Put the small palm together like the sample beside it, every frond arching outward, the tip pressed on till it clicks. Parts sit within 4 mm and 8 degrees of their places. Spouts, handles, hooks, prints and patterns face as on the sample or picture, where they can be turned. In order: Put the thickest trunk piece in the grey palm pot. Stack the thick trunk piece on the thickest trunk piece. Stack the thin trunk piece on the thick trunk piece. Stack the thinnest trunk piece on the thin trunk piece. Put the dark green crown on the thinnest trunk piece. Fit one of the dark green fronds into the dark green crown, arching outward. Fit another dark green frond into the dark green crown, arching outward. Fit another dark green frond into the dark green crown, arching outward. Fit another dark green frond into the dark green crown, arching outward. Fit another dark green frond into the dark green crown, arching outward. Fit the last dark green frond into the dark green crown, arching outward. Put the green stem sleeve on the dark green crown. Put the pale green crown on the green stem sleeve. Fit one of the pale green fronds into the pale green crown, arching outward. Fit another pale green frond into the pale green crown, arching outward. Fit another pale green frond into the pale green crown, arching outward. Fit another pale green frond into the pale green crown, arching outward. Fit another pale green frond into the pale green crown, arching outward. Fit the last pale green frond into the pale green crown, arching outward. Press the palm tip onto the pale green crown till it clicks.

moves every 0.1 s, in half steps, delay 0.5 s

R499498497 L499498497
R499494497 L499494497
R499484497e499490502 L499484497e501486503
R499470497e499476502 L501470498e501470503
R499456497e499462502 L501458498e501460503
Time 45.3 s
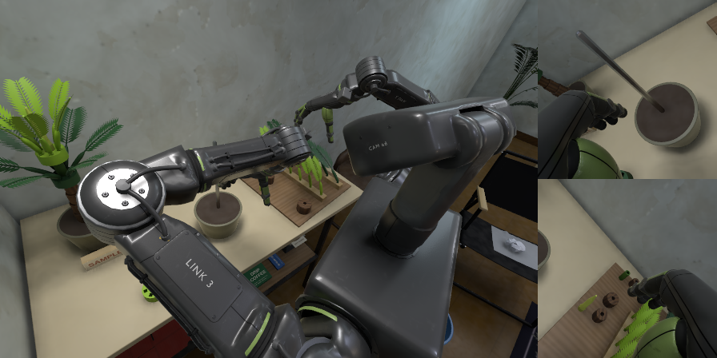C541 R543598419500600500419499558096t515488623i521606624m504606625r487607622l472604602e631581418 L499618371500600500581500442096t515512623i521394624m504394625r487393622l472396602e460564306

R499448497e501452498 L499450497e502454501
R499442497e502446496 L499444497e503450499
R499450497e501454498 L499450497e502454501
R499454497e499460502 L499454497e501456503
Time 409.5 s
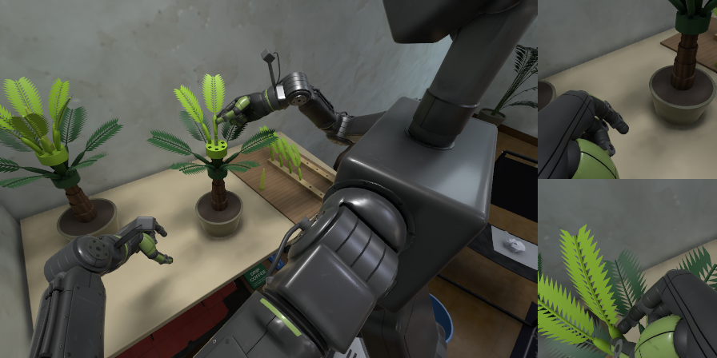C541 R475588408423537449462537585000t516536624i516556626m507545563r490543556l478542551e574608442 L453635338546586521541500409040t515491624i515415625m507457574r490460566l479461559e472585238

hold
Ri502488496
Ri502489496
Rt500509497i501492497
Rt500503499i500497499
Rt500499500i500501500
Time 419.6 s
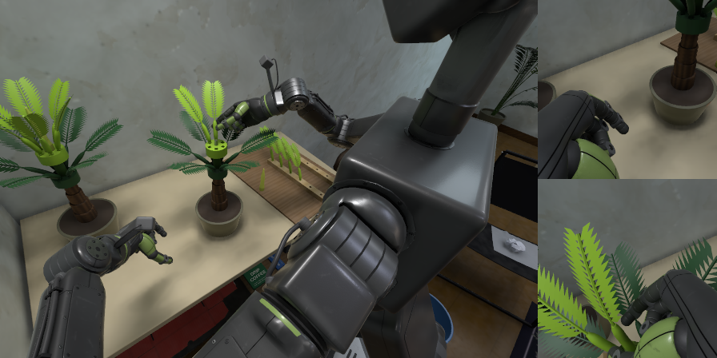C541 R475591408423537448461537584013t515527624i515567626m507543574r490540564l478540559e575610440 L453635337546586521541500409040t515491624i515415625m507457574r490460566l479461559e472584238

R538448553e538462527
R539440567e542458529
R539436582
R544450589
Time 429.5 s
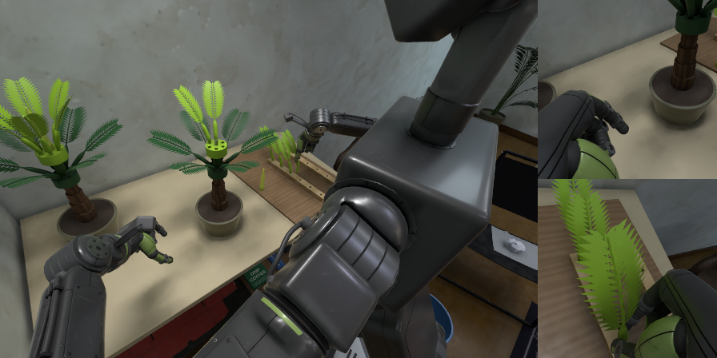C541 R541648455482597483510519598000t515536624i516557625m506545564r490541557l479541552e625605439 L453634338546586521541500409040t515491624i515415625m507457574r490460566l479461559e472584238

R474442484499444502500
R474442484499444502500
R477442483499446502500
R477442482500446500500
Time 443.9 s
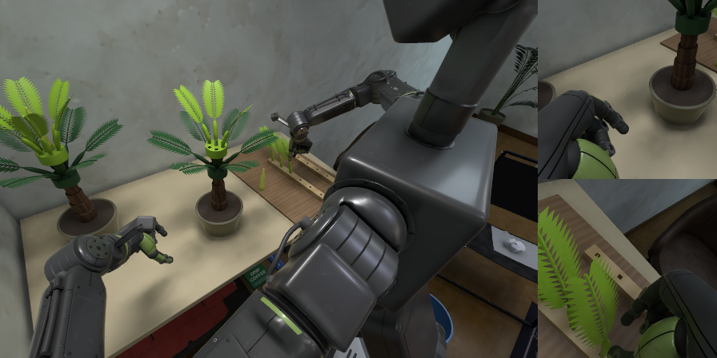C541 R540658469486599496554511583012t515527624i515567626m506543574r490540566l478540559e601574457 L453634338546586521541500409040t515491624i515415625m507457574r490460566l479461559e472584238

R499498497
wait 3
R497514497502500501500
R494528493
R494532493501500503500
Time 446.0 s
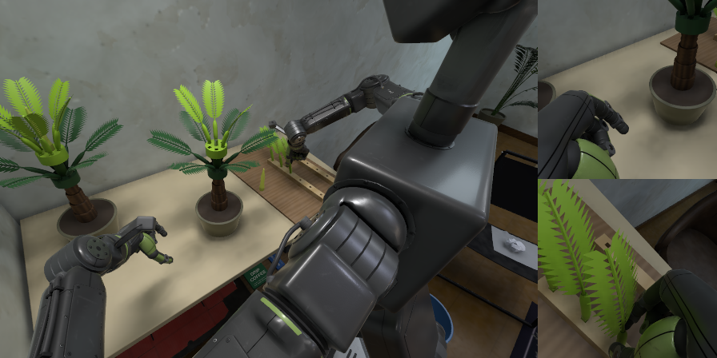C541 R538665468485599497554511584005t515531624i516561626m506543574r490540566l478540559e597578456 L453635338546586521542500409040t515491624i515415625m507457574r490460566l479461559e472584238

Rt501512496i502488495
Rm500500497r500500497l501501497
Rm500500497r500500497
Ri502489496m500500497l500500498
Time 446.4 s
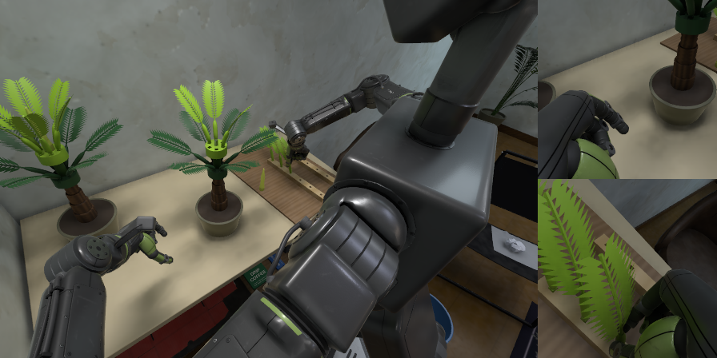C541 R538665468485599497554511584002t515532625i516557626m506543574r490540566l478540559e597578456 L453635338546586521542500409040t515491624i515415625m507457574r490460566l479461559e472584238

Rm500500497r500500497l500500498
hold
R502490501m500500497r500500497l500501498
R502478501
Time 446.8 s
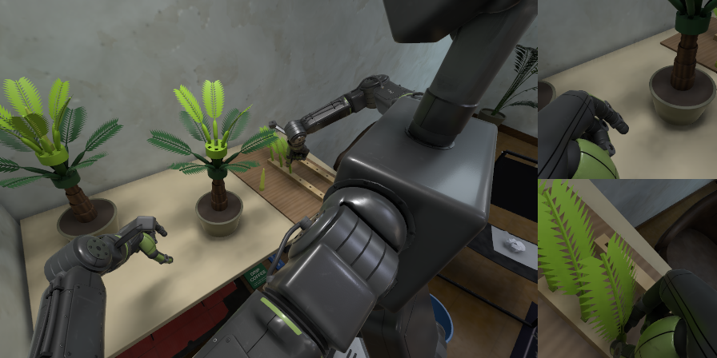C541 R538666468485599497554511584001t515534624i516556625m506543571r490540563l479540557e597578456 L453635338546586521541500409040t515491624i515415625m507457574r490460566l479461559e472585238

R501466498m500500497r500501497l500501498e506482502
R500462496500498500500e506480502
R492456492500494500500e506480502
R485446485500490500500t502511497m500501498r499501499l500501499e499482502
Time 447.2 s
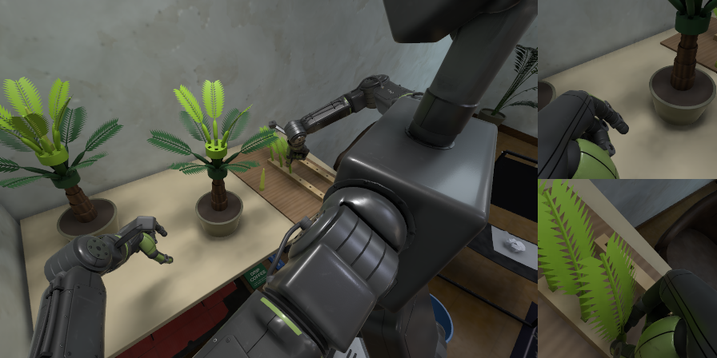C541 R538665468485599497554511584001t515534624i517556625m506543567r490540560l479540554e597578456 L453635338546586521541500409040t515491624i515415625m507457574r490460566l479461559e472585238

R475428476500480500500e499476502
R468414469500468500500e506470502
R465408465500458500500e504464502
R465410465500450500500
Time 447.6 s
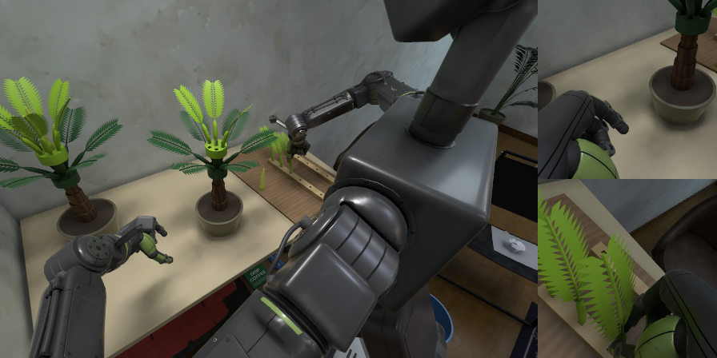C541 R538658467485599497553511584001t515534624i517556625m507544564r490541557l478541552e599575457 L453634338546586521541500409040t515491624i515415625m507457574r490460566l479461559e472584238

R464412467499448502500
R465412465499448502500
R465412465499446502500
R466414463500446500500
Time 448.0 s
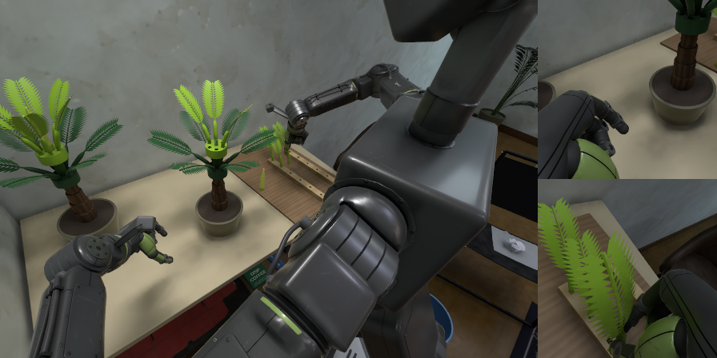C541 R531642462486599494536511593001t516534624i517556625m507545563r490542556l478542551e600569457 L453634338546586521541500409040t515491624i515415625m507457574r490460566l479461559e472584238

R465416461500448500500e496464498
R463416460499448502500e494464498
R463414460499446502500e493468497
R464418458499446502500e486472496
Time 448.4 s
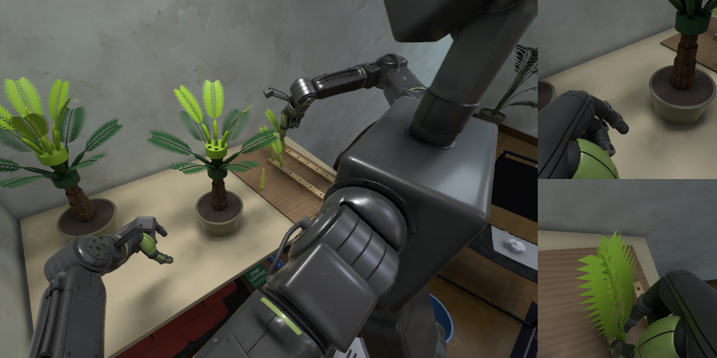C541 R523623454489599489497511599001t516534624i517556625m507545563r490542556l478542551e602562457 L453635338546586521541500409040t515491624i515415625m507457574r490460566l479461559e472584238

R463418455499446502500e480468496
R463418454500446500500e473470497
R462420451500446500500e465472496
R460424448497446501500e459470493
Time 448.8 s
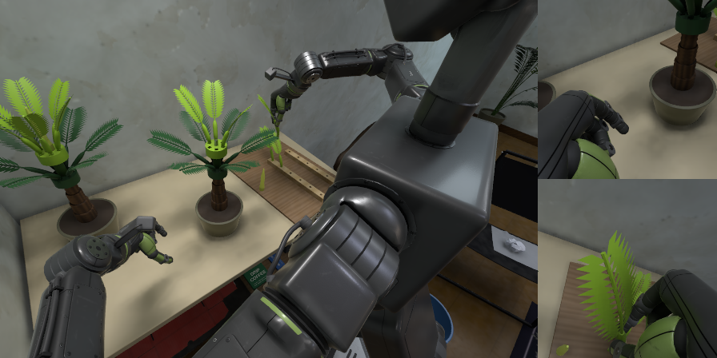C541 R515604445493599486459510590001t516534624i517556625m507545563r490542556l478542551e602555457 L453635338546586521542500409040t515491624i515415625m507457574r490460566l479461559e472584238

R458428445497448501500
R457432442499448502500
R454438436499446502500
R451444433499446502500
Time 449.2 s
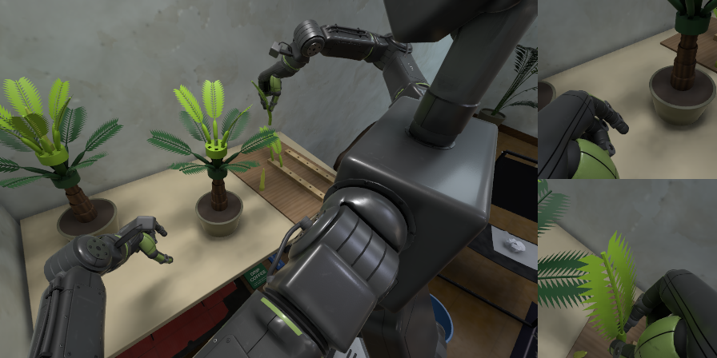C541 R507586435500599485426510566001t516534624i517556625m507545563r490542556l478542551e597548456 L453634338546586521541500409040t515491624i515415625m507457574r490460566l479461559e472584238

R450456428500446500500
R450470424500448500500
R448490419497450501500e421498472
R447512416497450501500e420508469
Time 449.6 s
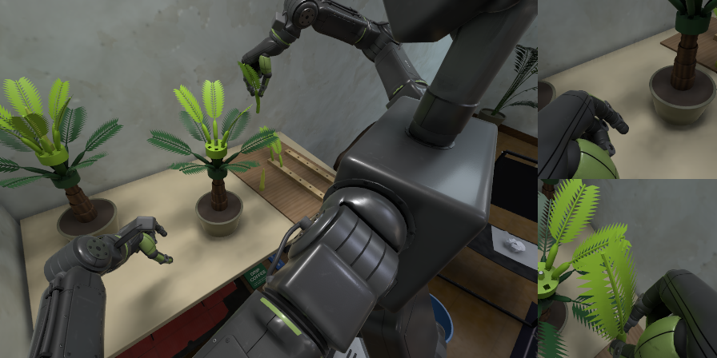C541 R497571423506599485406510532001t516534624i517556625m507545563r490542556l478542551e587542454 L453635338546586521541500409040t515491624i515415625m507457574r490460566l479461559e472584238

R455534428499458502500e429516472
R467550446499470502500
R480552465499480502500
R493540482499490502500
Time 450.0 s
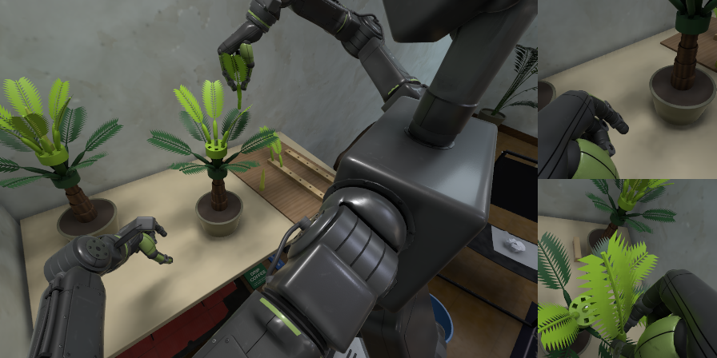C541 R485563407512599488401511492001t516534624i517556625m507545563r490542556l478542551e570539449 L453635338546586521541500409040t515491624i515415625m507457574r490460566l479461559e472584238

R500524491499496502500
R503510497
hold
hold
